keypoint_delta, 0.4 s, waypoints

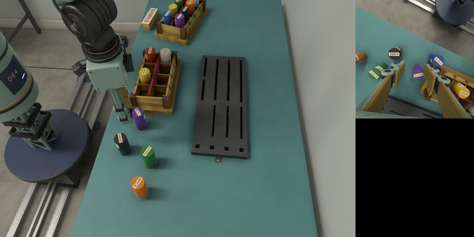R -201 660 507, 0 100 2, -16 -2 99, 59. Camera 775, -4 82 58, 100 5 0

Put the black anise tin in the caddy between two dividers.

R483512427507500502493502489
